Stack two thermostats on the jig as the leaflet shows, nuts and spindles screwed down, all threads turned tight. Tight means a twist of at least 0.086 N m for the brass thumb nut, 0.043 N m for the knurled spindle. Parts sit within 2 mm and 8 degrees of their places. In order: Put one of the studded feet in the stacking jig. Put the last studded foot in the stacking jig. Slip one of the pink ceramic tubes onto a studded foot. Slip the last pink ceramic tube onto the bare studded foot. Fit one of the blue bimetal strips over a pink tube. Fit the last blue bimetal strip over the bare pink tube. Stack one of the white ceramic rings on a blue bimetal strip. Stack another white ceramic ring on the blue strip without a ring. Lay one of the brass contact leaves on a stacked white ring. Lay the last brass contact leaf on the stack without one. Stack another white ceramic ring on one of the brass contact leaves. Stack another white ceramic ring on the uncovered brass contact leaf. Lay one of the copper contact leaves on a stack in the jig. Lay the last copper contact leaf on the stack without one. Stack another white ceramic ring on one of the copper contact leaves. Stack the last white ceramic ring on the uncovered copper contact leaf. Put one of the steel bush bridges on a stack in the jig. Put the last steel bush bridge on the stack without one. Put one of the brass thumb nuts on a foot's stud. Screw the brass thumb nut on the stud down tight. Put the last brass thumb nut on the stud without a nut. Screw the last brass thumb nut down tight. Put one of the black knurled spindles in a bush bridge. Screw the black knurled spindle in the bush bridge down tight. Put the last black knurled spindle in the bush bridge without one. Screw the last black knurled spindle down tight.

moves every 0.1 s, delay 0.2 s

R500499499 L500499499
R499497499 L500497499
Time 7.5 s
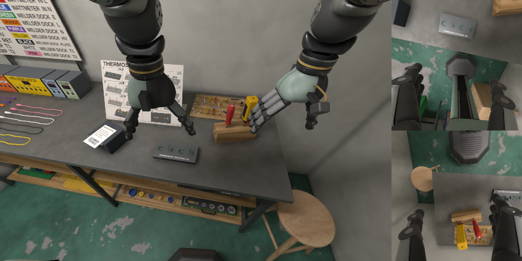C547 R555573324500600499400500505126t500425645i523574647m500574647r477574647e605489269 L477571318500600499600500496126t500576645i523426647m500426647r477426647e408488287 E503547

R499491499e499491502 L499491499e500492501
R499482498e499482502 L499483499e500483501
R500475498e499477501 L499476498e501478500
R500474498e498478500 L500474498e501478499
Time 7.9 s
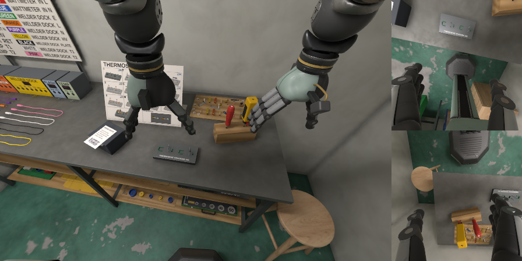C547 R555572324500600499400500505126t500425645i523574647m500574647r477574647e605490268 L477571318500600499600500496126t500576645i523426647m500426647r477426647e408489286 E503547

R500475499e498478501 L500474499e501478500
R499478499e499479502 L500478499e501479501
R499479499e499480502 L500479499e501480501
R500479499e499480502 L499480499e501480501
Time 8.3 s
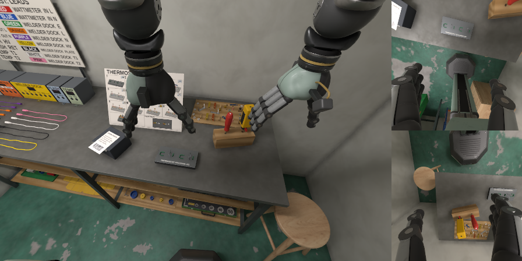C547 R555571324500600499400500504126t500425645i523574647m500574647r477574647e605490268 L477569318500600499600500496126t500576645i523426647m500426647r477426647e409489286 E503547

R500481499e500480502 L499482499e500481502
R500488499e501484504 L500488498e500485504
hold
hold
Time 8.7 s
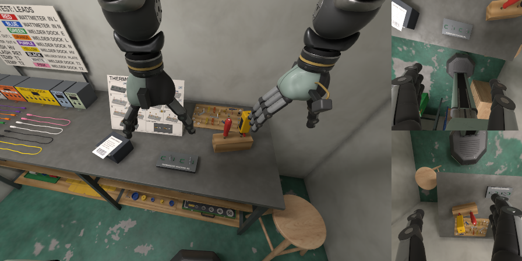C547 R555572324500600499400500505126t500425645i523574647m500574647r477574647e605490268 L477570318500600499600500496126t500576645i523426647m500426647r477426647e409489286 E503547

hold
L499498499
R499498498
B500500501
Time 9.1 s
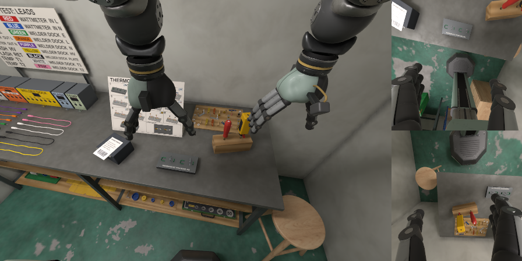C547 R555573324500600499400500505126t500425645i523574647m500574647r477574647e605489268 L477571318500600499600500496126t500576645i523426647m500426647r477426647e408488287 E503547

B502499507
B504497518
B506496528
B508495538
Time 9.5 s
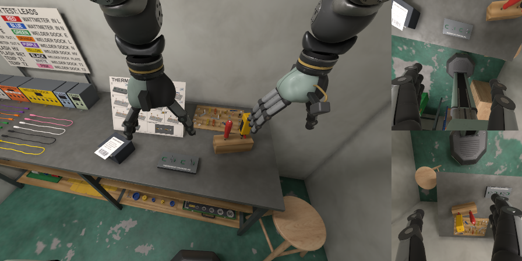C547 R555573324500600499400500504126t500425645i523574647m500574647r477574647e605489268 L477571318500600499600500496126t500576645i523426647m500426647r477426647e409488287 E503547

B509494546
B511492556
B513492561
B515491569
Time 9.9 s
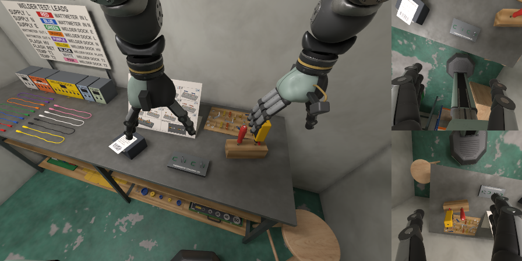C547 R555573324500600499400500505126t500425645i523574647m500574647r477574647e606489266 L477571318500600499600500496126t500576645i523426647m500426647r477426647e409488288 E503547

B516491574
B516490577
B517490578
B517490578
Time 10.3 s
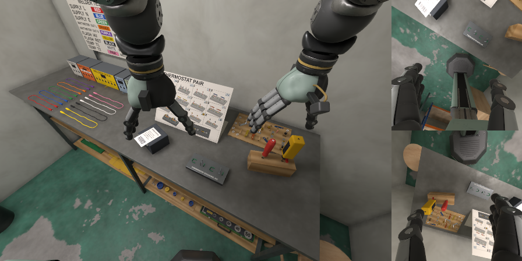C547 R555573324500600499400500504126t500425645i523574647m500574647r477574647e606489265 L477571318500600499600500496126t500576645i523426647m500426647r477426647e410488289 E503547

B517490580
B516490577
B515490575
B514491568
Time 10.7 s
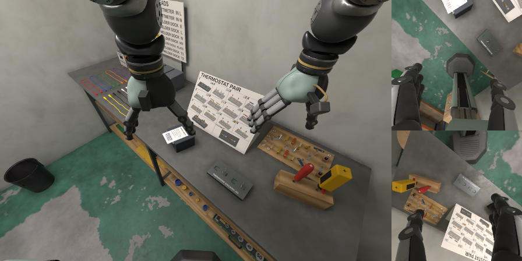C547 R555573324500600499400500505126t500425645i523574647m500574647r477574647e606489264 L477571318500600499600500496126t500576645i523426647m500426647r477426647e410488288 E503547

B513492563
B512492557
B510493548
B508495540
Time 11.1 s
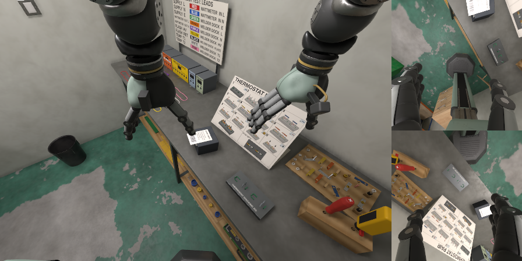C547 R555573324500600499400500504126t500425645i523574647m500574647r477574647e606489265 L477571318500600499600500496126t500576645i523426647m500426647r477426647e409488288 E503547

B506496531
B504497520
B502498510
hold
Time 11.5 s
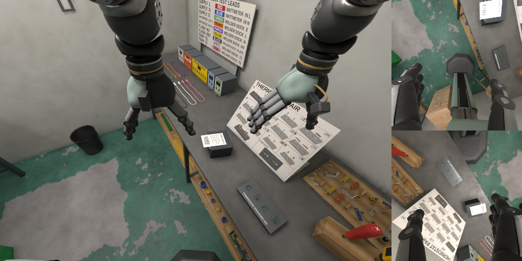C547 R555573324500600499400500504126t500425645i523574647m500574647r477574647e605489267 L477571318500600499600500496126t500576645i523426647m500426647r477426647e409488287 E503547

hold
hold
hold
hold
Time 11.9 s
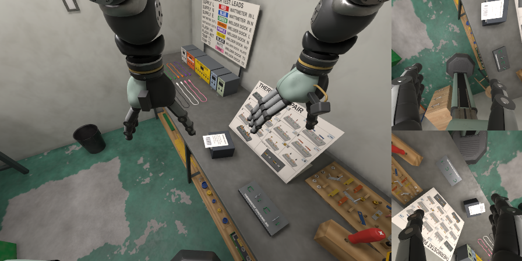C547 R555573324500600499400500504126t500425645i523574647m500574647r477574647e605489268 L477571318500600499600500496126t500576645i523426647m500426647r477426647e408488287 E503547

Ri500503499r500503499
Ri500512495r500512495
Ri500518491r500518491
Ri500518490r500518490
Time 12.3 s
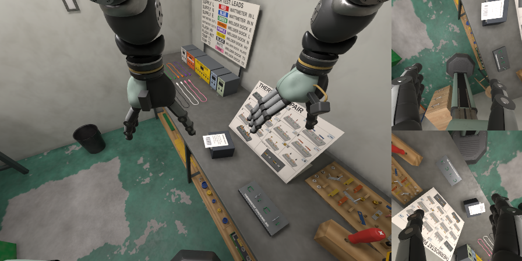C547 R555573324500600499400500505126t500425645i523576646m500574647r477576646e605489268 L477571318500600499600500496126t500576645i523426647m500426647r477426647e408488286 E503547

Ri500518487r500518487
hold
Ri500506494r500506494
Ri500503497r500503497
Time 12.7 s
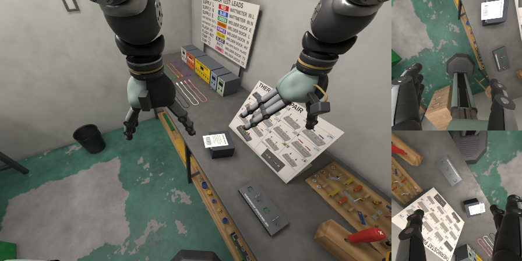C547 R555573324500600499400500504126t500424645i523598633m500574647r477598633e605489268 L477571318500600499600500496126t500576645i523426647m500426647r477426647e408488287 E503547

hold
E489501
E465503
E431507
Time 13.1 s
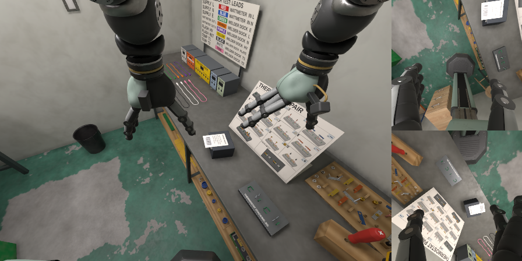C547 R555573324500600499400500504126t500424645i523602629m500574647r477602629e605489269 L477571318500600499600500496126t500576645i523426647m500426647r477426647e408488286 E503547

E399510
E376512
E366513
E370512
